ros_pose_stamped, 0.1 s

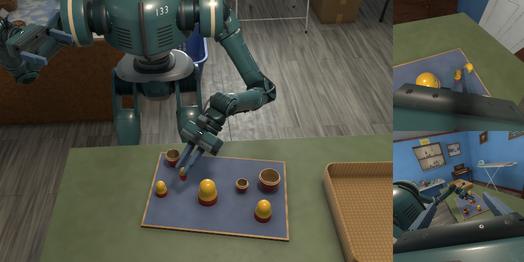R 282 -230 1140, 41 91 -7, 91 -41 -2, 110. L 516 104 888, 57 -58 -59, -72 -70 0, 17. Base. Camera 1231 128 1703, -73 2 -69, 5 100 -2
right_pose: {position: {x: 0.2816, y: -0.2297, z: 1.1405}, orientation: {x: -0.618, y: -0.391, z: -0.570, w: 0.375}}
right_gripper: {position: 0.1100}
left_pose: {position: {x: 0.5162, y: 0.1044, z: 0.8883}, orientation: {x: 0.821, y: -0.347, z: 0.419, w: 0.175}}
left_gripper: {position: 0.0169}
base: {forward: 0.0000, left: 0.0000, turn_left: 0.000}

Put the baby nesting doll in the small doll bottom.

right_pose: {position: {x: 0.2815, y: -0.2297, z: 1.1405}, orientation: {x: -0.618, y: -0.391, z: -0.570, w: 0.375}}
left_pose: {position: {x: 0.5190, y: 0.1273, z: 0.9293}, orientation: {x: 0.843, y: -0.289, z: 0.430, w: 0.146}}
left_gripper: {position: 0.0000}
base: {forward: -0.0001, left: 0.0001, turn_left: 0.000}
